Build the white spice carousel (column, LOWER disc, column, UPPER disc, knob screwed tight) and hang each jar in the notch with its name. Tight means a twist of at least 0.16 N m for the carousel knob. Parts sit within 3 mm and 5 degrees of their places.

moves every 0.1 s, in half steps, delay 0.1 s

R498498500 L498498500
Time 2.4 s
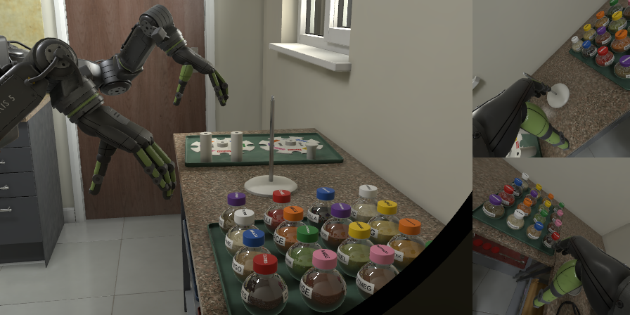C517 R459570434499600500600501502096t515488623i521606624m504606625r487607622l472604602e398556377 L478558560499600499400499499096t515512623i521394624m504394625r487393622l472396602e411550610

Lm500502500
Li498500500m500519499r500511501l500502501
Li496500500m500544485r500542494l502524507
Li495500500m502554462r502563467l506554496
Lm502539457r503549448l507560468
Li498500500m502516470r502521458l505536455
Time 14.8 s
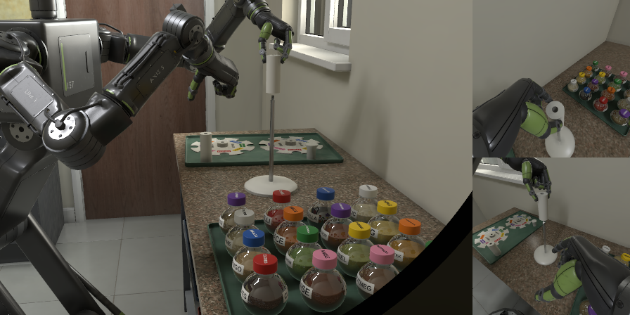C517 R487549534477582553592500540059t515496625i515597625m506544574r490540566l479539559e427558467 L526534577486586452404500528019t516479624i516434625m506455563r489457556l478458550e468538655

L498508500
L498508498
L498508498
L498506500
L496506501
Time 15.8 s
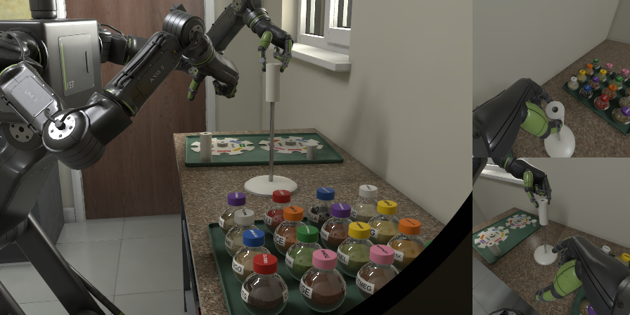C517 R487549534477582553592500540059t515496625i515597625m506544574r490540566l479539559e427558467 L526540577486586452404500527019t516479624i516434625m506455563r489457556l478458550e467541656

hold
hold
L496514499
L496534501e494512509
L498550500
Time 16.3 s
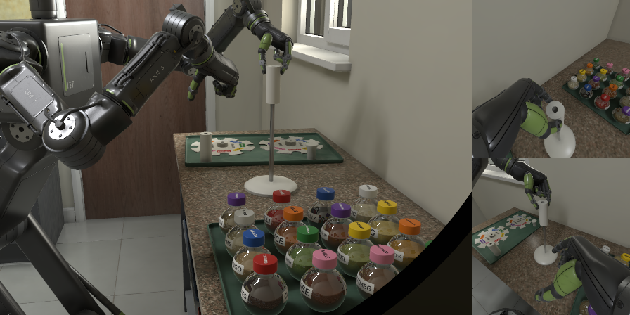C517 R487549534477582553592500540059t515496625i515597625m506544574r490540566l479539559e427558467 L526543577486586452404500527019t516479624i516434625m506455563r489457556l478458550e466543657

L498558502
L498566500
L498570500
L496574501
L496576501
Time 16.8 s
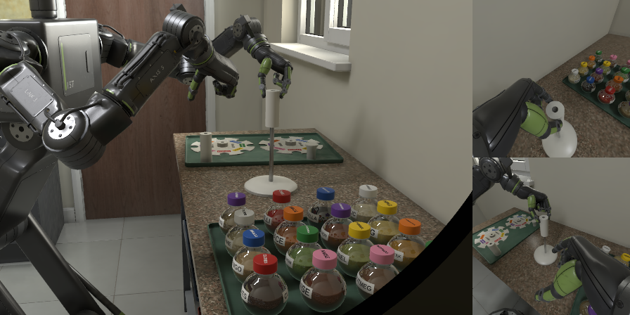C517 R487549534477582553592500540059t515496625i515597625m506544574r490540566l479539559e427558467 L526563578486586451404500527019t516479624i516434625m506455563r489457556l478458550e461553660

L498578500
L498578500
L496578501
L496576501
L496574499502500500500
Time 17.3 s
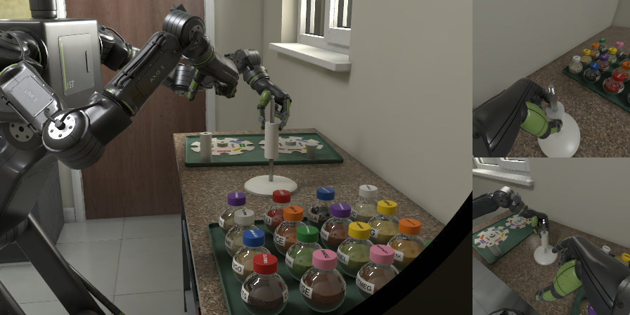C517 R487549534477582553592500540059t515496625i515597625m506544574r490540566l479539559e427558467 L526583578486586451404500527019t516479624i516434625m506455563r489457556l478458550e456563661

L496566499
L496546501
L496526501
L496512499
hold
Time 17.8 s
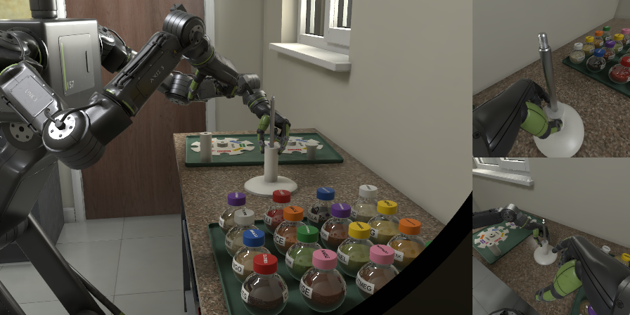C517 R487549534477582553592500540059t515496625i515597625m506544574r490540566l479539559e427558467 L526596578486586452404500527019t516479624i516434625m506455563r489457556l478458550e454567661

hold
hold
L498498500500500500500
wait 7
Lt501486498i501515496
Lt500496499i500504499
L498500498t500501500i500499500
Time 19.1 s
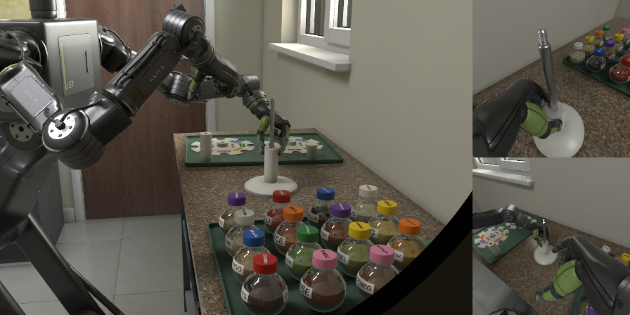C517 R487549534477582553592500540059t515496625i515597625m506544574r490540566l479539559e427558467 L526596578487586452404500527020t516479624i515434625m506455563r489457556l478458550e454567661

Lt500503500i501497500
Lt500505500i501494500m500500501
Lt500518500i501479500m500501505r500501502l500501503
Lt499524500i499472500m500500506r500502506l501503504
Lt499517500m500500506r500501504l500501505
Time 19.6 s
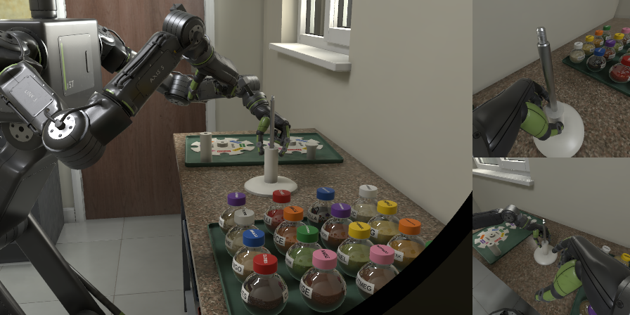C517 R487549534477582553592500540059t515496625i515597625m506544574r490540566l479539559e427558467 L526597577486586452404500527040t516492625i516418626m506456566r490457557l478459552e454567661

Li499491499m500500505r500501506l500501503
Lm500501505l501500502
L499494504r501502503l501500502
L501486516r500500502
L504478534r500500502l500500502
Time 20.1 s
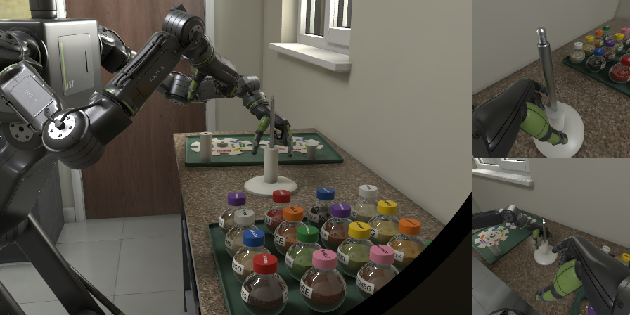C517 R487549534477582553592500540059t515496625i515597625m506544574r490540566l479539559e427558467 L526596578486586452404500527060t515504624i515403625m506456574r490460564l478461557e454567662

L507472560500502502500
L502470579500504502500l500500502
L486484590500506500500
L470504593500510500500l501500501
L462512592500512500500
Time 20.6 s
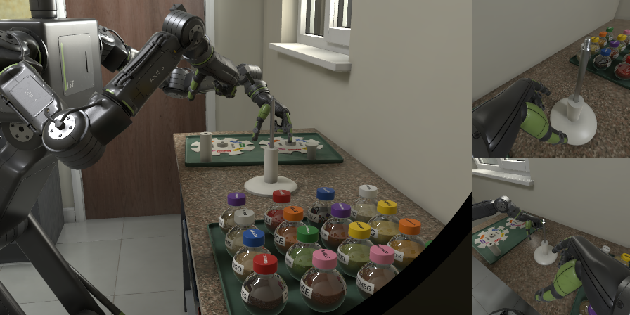C517 R487549534477582553592500540059t515496625i515597625m506544574r490540566l479539559e427558467 L524592600484586452405500532060t515504624i515403625m506456574r490459566l478461560e446562675

L462514590500512500500
L462516590500512500500
L460518591500514500500
L460518591500514502500
L459516589500512502500
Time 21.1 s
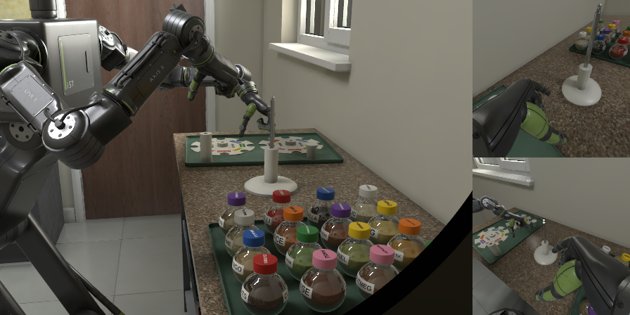C517 R487549534477582553592500540059t515496625i515597625m506544574r490540566l479539559e427558467 L514596623479586454409500542060t515504624i515403625m506456574r490459566l479461560e432557688

L459516589500512500500
L459518589502514500500
L459518589502514500500
L462516590500512500500
L460516591500512502500
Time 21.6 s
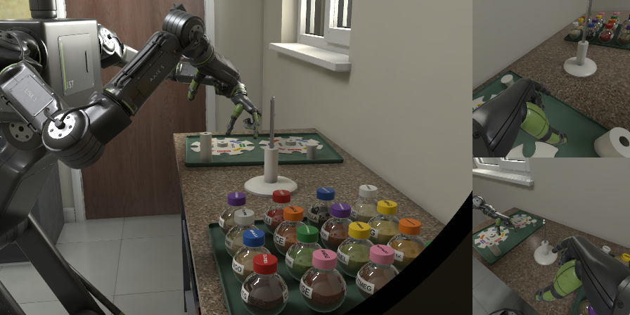C517 R487549535477582553592500540059t515496625i515597625m506544574r490540566l479539559e427558467 L503602648474586457415500552060t515504624i515403625m506456574r490459566l479461560e422551696

L459516589500514502500
L459516589500514500500e491486508
L459516589502512500500
L461516584502512502500
L465518574500512502500
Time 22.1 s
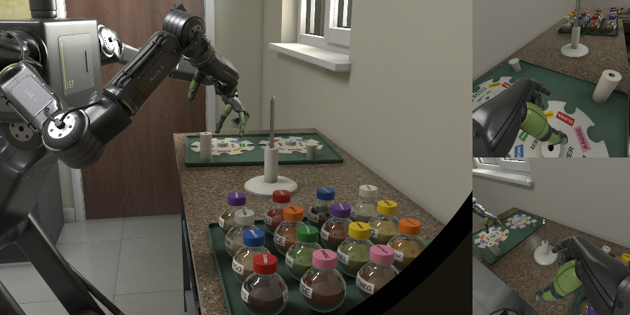C517 R487549535477582553592500540059t515496625i515597625m506544574r490540566l479539559e427558467 L493607673469586460421500561060t515504624i515403625m506456574r490459566l479461560e419548698

L478522545500508500500
L489524518
L494514503
L496502499
hold
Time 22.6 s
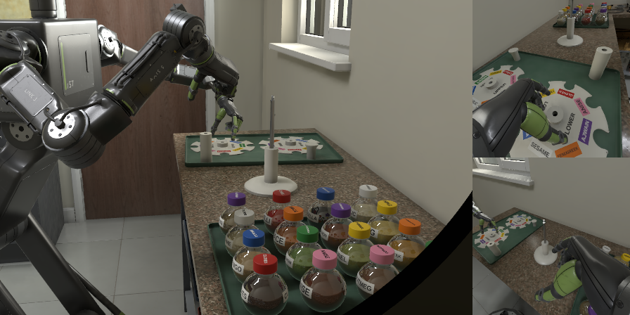C517 R487549534477582553592500540059t515496625i515597625m506544574r490540566l479539559e427558467 L489612682467586461424500565060t515504624i515403625m506456574r490459566l479461560e420551696

hold
L500510498t500493500i500508500
L499522496t500489500i500513500
L499524494t500489500i500512500
L499520496t500490500i500512500
